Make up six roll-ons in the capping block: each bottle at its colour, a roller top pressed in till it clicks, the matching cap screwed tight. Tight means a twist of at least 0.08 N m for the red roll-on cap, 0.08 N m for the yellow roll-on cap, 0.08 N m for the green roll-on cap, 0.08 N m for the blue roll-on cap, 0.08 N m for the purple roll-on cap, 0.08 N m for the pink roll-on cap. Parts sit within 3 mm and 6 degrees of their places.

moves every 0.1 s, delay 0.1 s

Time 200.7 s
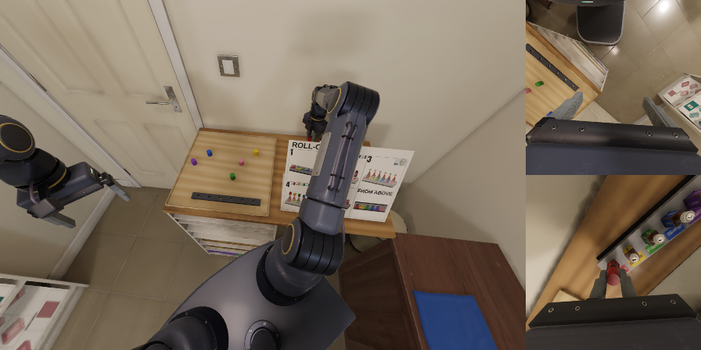C555 R559664421500600500548500412022e554568352 L404606303500600500419500442110e418533227 E465555

R499501498500553500500
R499500498500553500500
R499500498500553500500
R499500498500552500500
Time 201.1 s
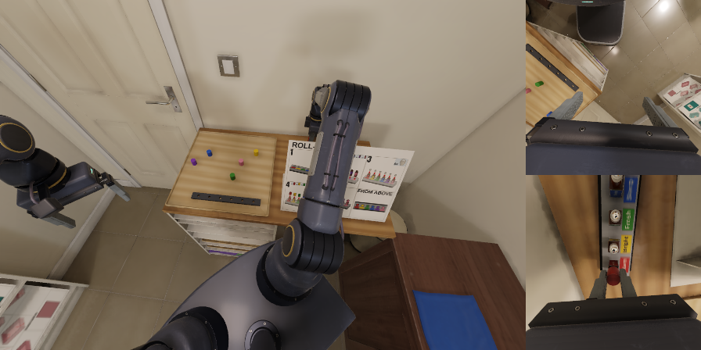C555 R559664421500600500471500404022e549567353 L404606303500600500419500442110e418533227 E465555

R499500498500553500500
R499500498500553500500
R499501498500552500500
R499501499500553500500
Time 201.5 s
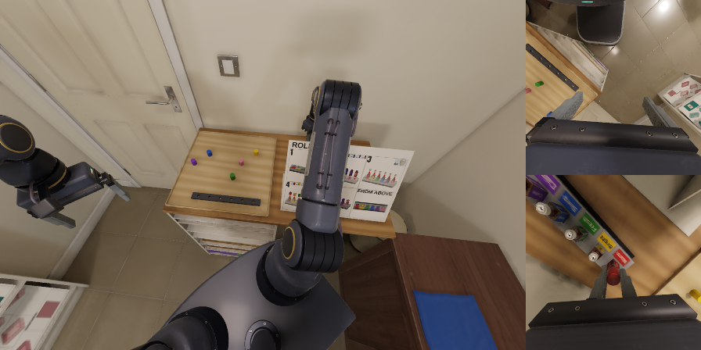C555 R558664421500600500416500445022e545566354 L404606303500600500419500442110e418533227 E465555

R499501499500553501500
R499501499500552501500
R499500499500552500500
R499500499500552500500e484504504
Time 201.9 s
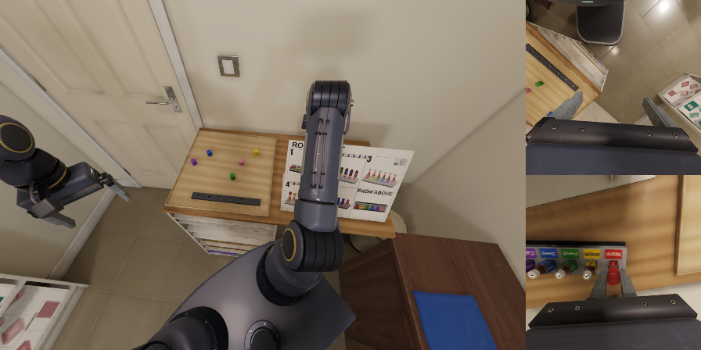C555 R558664421500600500405500531022e540567355 L404606303500600500419500442110e418533227 E465555

R499501499500552500500
R499501499500552500500
R499501499500553500500
R499501499500554501500
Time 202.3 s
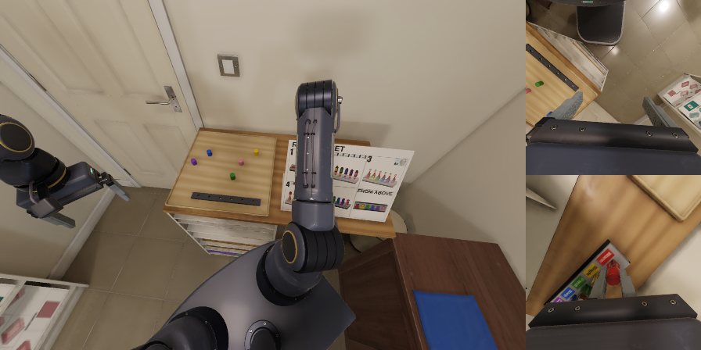C555 R558664421500600500455500590022e534568356 L404606303500600500419500442110e418533227 E465555

R499501499500553500500
R499501499500553500500
R499501499500552500500
R500501499500552501500
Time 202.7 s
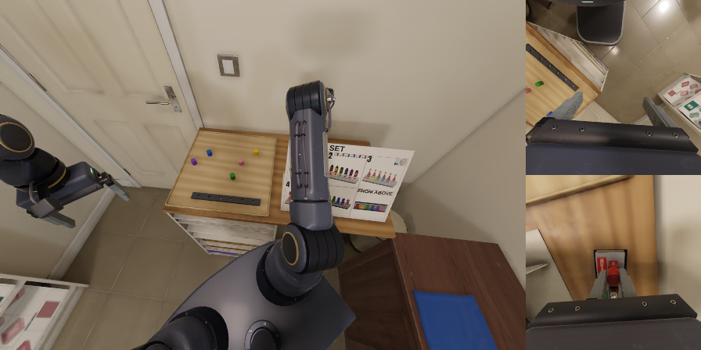C555 R558664421500600500534500594022e529570357 L404606303500600500419500442110e418533227 E465555

R500501499500551501500
R499501499500552500500
R499501499500552500500
R499501499500553500500e487510504
